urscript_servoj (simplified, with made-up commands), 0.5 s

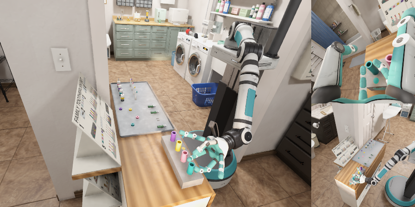R joints -55 92 48 60 -59 144, 675 564 117, 99 12 -11, -11 -4 -99, 57, tips 0 -36 147, 111 -36 131, 21 29 146, -22 30 147, -110 -36 131. Torso joints 870. Base. Camera 1023 910 632, -36 -77 -53, -93 37 9
servoj([-0.9671, 1.5987, 0.8309, 1.0538, -1.0313, 2.5084])
rq_move(163)
set_thumb([0.000, -0.036, 0.147])
set_index([0.111, -0.036, 0.131])
set_middle([0.021, 0.029, 0.146])
set_ring([-0.022, 0.030, 0.147])
set_little([-0.110, -0.036, 0.131])
set_torso([0.870])
set_base([0.000, 0.000, 0.0000])

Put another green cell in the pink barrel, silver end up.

servoj([-0.9180, 1.2644, 1.3120, 0.9754, -0.9197, 2.3650])
set_index([0.114, -0.037, 0.128])
set_middle([0.022, 0.029, 0.147])
set_little([-0.112, -0.036, 0.129])
set_base([0.000, 0.000, 0.0001])
